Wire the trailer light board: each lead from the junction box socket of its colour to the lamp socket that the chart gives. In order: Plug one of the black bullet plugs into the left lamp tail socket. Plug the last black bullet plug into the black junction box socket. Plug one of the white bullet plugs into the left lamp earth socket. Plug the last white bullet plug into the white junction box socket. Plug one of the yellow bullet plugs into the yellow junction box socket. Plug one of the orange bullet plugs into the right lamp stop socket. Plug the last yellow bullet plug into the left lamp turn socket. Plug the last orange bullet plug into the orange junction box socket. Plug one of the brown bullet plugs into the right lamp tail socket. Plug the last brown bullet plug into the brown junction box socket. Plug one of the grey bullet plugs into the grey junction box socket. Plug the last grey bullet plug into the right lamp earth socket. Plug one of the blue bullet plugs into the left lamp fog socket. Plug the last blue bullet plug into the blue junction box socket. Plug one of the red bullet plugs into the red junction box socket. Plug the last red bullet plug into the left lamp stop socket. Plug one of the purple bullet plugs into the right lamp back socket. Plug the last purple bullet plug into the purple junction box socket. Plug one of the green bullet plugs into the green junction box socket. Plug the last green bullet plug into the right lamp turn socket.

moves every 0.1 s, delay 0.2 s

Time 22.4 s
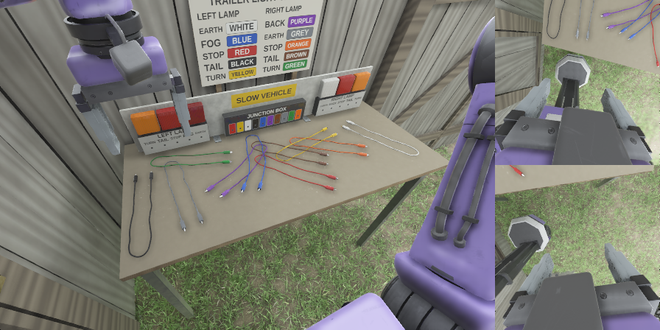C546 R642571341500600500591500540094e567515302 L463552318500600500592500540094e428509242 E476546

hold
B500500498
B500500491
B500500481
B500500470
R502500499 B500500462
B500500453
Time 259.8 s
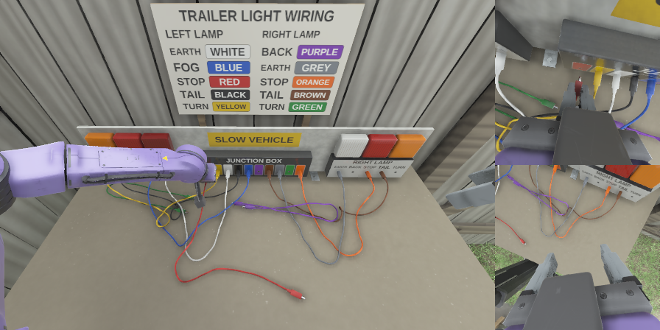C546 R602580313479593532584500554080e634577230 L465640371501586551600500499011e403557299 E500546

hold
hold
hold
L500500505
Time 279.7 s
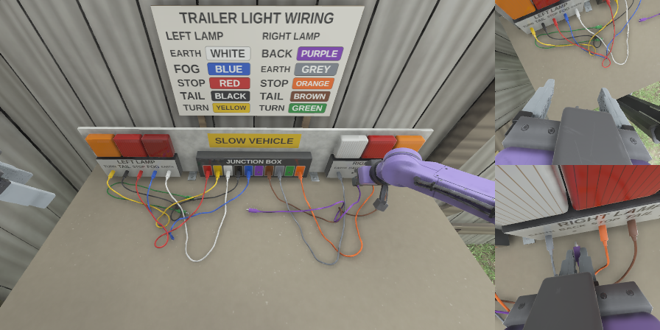C546 R593641369500587550600500499011e627568268 L400581315521593532583500445080e366580234 E500546

hold
R501499505
R501498509
R502498513501500500500
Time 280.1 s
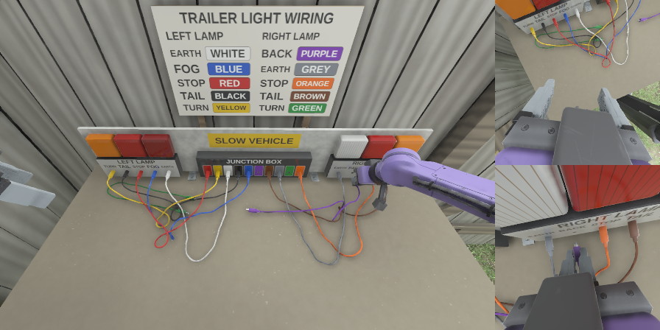C546 R593642369500587550600500499011e626568269 L400581315521593532583500445080e366580234 E500546

R501499514
R501500515502500500500
R500500516502500500500
R500500518503500500500
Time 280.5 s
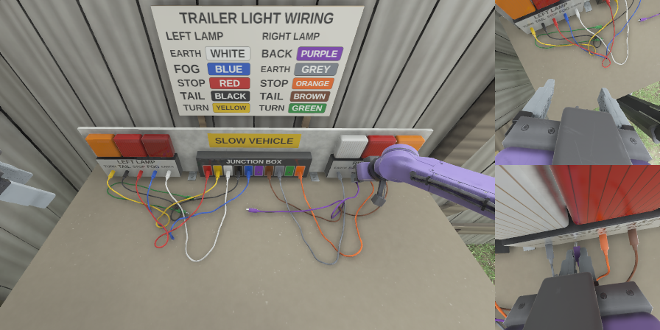C546 R594641373500586550600500499011e625567271 L400581315521593532583500445080e366580234 E500546

R501500521504500500500
R501500521
R502501516
R501501509502501500500 L500501505
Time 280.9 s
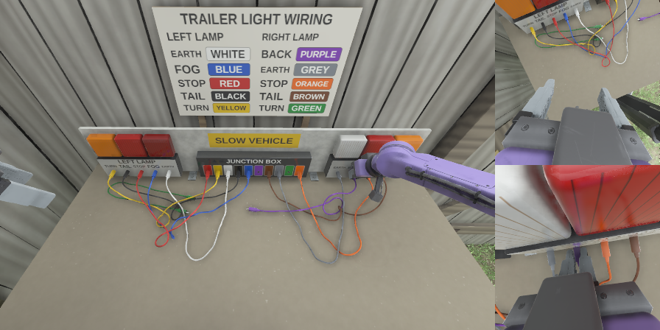C546 R593641378500586551600501499012e623567276 L400581316521592532583501445080e366580235 E500546

R501501503500501500500
R501502501
hold
R501502501 L501501502
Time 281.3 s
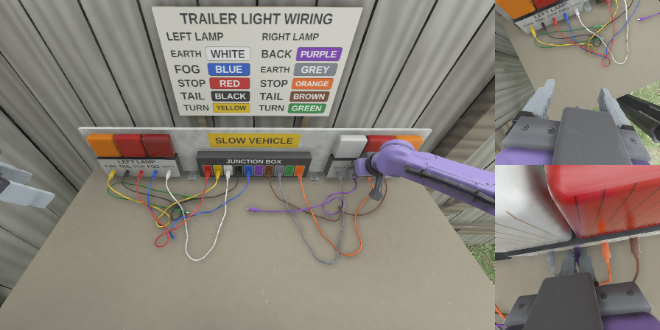C546 R593641377500586550600500499011e623567276 L400581315521592532583501445080e366580235 E500546

hold
hold
hold
R500502502500500500512 L500500501
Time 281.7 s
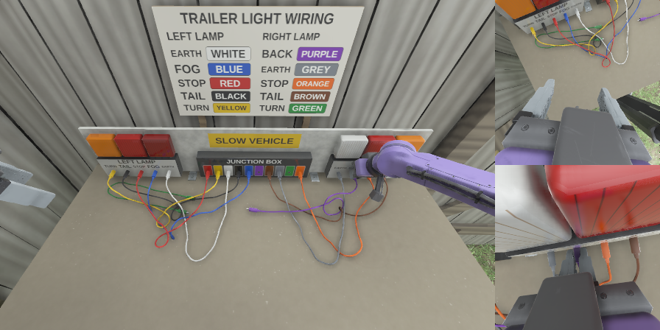C546 R594641376500586551600501499011e623567275 L400581316521593532583500445080e366580234 E500546

hold
hold
hold
R500496497
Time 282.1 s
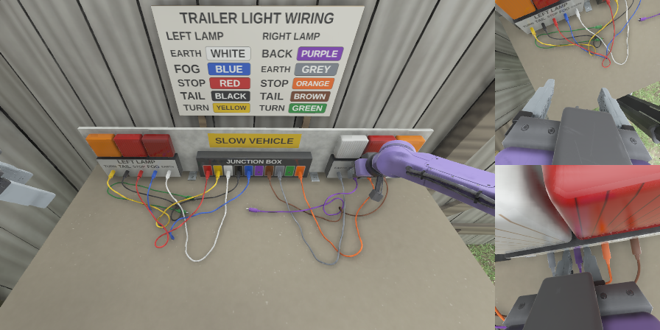C546 R593641376500586551600501499023e623567275 L400581315521593532583500445080e366580234 E500546

R500488493
R495480487500497500500e508498486
R486473481500493500500e510499482
R469476478500486500503
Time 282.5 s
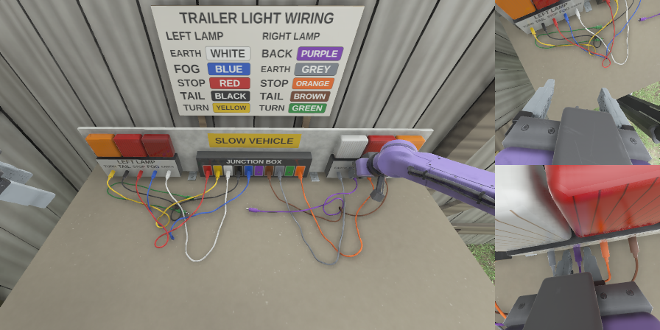C546 R593639375500586551600501499023e623566274 L400581315521593532583500445080e366580234 E500546

R448484478500477500500
R431494479500469500500
R421500480500465500500
R418502479500463500500e489499519
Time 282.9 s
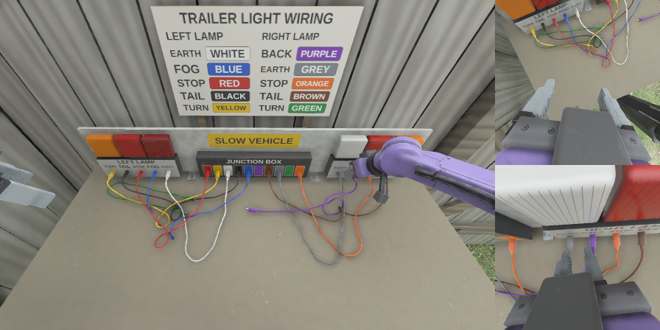C546 R583632369492586550599500516026e626566269 L400581315521593532583500445080e366580234 E500546

R417503478499462500500e487500522
R418504477499462500504e482502528
R417504477500462500500e478501531
R418507477500463500500e474502534
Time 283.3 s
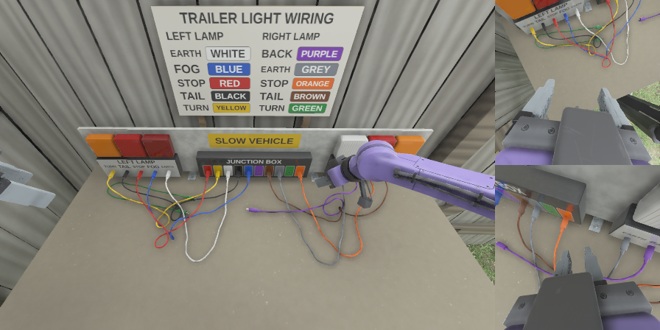C546 R557633362473586543584500554026e623565274 L400581315521593532583500445080e366580234 E500546

R419509477500463501500e469504536
R421511477500464501500e467510536
R425514478500465501500
R435514481500470500500
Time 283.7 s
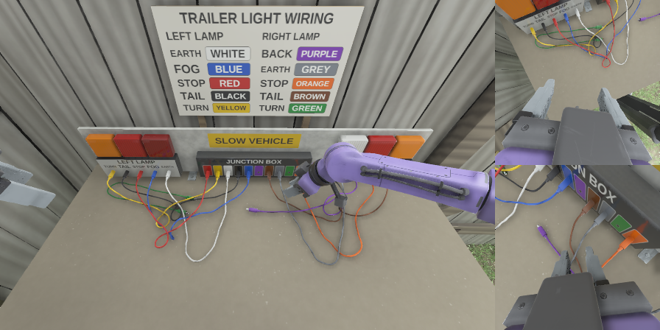C546 R530635355458587528555500584030e615565285 L400581315521593532583500445080e366580234 E500546

R451512485500477500500
R469508490500485500500
R484503495500492501500
hold
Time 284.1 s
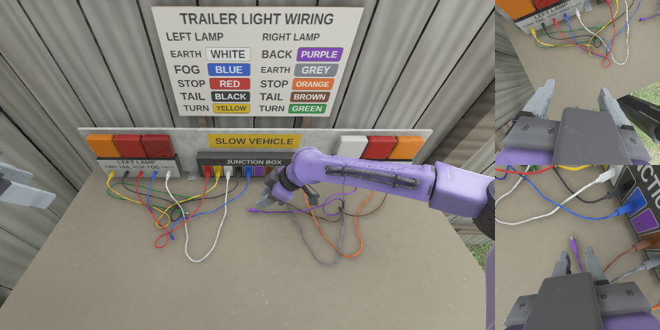C546 R510640349452587513525500597030e604569295 L400582315521593532583500445080e366580234 E500546

hold
hold
hold
R499506500
